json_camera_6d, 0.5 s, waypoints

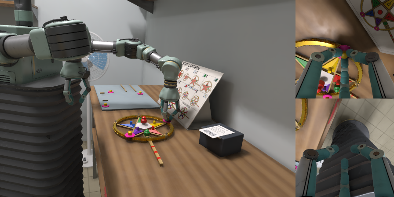R -287 5 882, -6 96 28, -96 2 -29, 31, tips 0 -24 147, 20 12 146, -21 12 146. L 94 90 1067, -6 96 28, 99 3 11, 10, tips 0 12 146, 12 -7 145, -11 -7 145. Base. Camera 418, 6 -96 -28
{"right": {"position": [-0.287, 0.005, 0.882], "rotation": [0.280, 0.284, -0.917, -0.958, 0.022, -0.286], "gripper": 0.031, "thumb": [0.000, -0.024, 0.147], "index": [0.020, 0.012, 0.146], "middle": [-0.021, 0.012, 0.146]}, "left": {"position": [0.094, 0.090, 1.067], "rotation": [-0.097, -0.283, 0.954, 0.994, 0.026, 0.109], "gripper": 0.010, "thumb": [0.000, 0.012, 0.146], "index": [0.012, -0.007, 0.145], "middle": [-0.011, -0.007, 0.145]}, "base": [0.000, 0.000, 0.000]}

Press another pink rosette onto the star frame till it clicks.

{"right": {"position": [-0.287, 0.005, 0.882], "rotation": [0.280, 0.285, -0.917, -0.958, 0.022, -0.286], "gripper": 0.031, "thumb": [0.000, -0.024, 0.147], "index": [0.020, 0.012, 0.146], "middle": [-0.020, 0.012, 0.146]}, "left": {"position": [0.094, 0.087, 1.066], "rotation": [-0.096, -0.283, 0.954, 0.994, 0.027, 0.108], "gripper": 0.014, "thumb": [0.000, 0.015, 0.146], "index": [0.015, -0.009, 0.146], "middle": [-0.013, -0.008, 0.146]}, "base": [0.000, 0.000, 0.000]}
